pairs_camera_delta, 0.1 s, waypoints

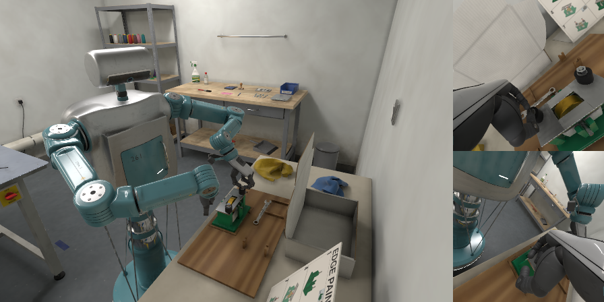R -65 208 893, 1 89 45, 8 -45 89, 10, tips 18 29 106, 18 65 108, 6 43 74. L 68 154 1037, 1 89 45, -91 -18 37, 2, tips 18 -34 106, 18 -58 107, 7 -45 63. Base. Camera 721, -2 -89 -45

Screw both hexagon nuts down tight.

R: position x=+45 y=-19 z=+18 rotation rx=-0.1 ry=+0.8 rz=-0.1 grip=-1 thumb thumb_x=+0 thumb_y=+0 thumb_z=+0 index index_x=+0 index_y=+0 index_z=+0 middle middle_x=+0 middle_y=+0 middle_z=-1 | L: position x=+0 y=-1 z=+0 rotation rx=-0.1 ry=+0.6 rz=+0.0 grip=-2 thumb thumb_x=+1 thumb_y=-5 thumb_z=-2 index index_x=+1 index_y=+6 index_z=-3 middle middle_x=+0 middle_y=+0 middle_z=+1 | base forward=+1 left=+0 turn_left=+0.0
